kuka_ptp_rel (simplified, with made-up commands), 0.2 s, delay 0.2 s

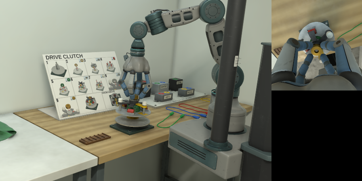R joints 44 -97 13 103 0 64 -165, 398 181 969, 0 0 -100, -78 -63 0, 38, tips 0 -28 157, 28 0 157, 0 29 158, -29 0 158. Torso joints 564. Base. Camera -763 976 1315, 80 -55 -23, -55 -83 7

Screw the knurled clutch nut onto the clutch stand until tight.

GRIP(27.5)
SET_thumb({thumb_x 0.0, thumb_y -1.7, thumb_z -1.1})
SET_index({index_x 2.8, index_y 0.0, index_z 0.4})
SET_middle({middle_x 0.0, middle_y -2.0, middle_z 0.1})
SET_ring({ring_x -1.1, ring_y 0.0, ring_z -0.5})
